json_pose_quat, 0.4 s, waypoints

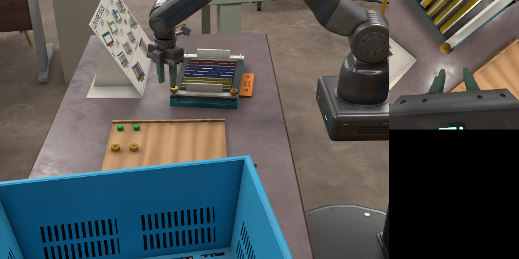R 641 -124 109, 0 0 -100, -77 64 0, 38. Base. Camera 516 1531 951, 2 -85 -53, -100 -1 -2
{"arm": {"position": [0.641, -0.124, 0.109], "rotation": [0.001, -0.425, 0.905, -0.001], "gripper": 0.038}, "base": [0.000, 0.000, 0.000]}

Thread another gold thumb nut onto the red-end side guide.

{"arm": {"position": [0.671, -0.038, 0.110], "rotation": [0.000, -0.708, 0.707, -0.001]}}
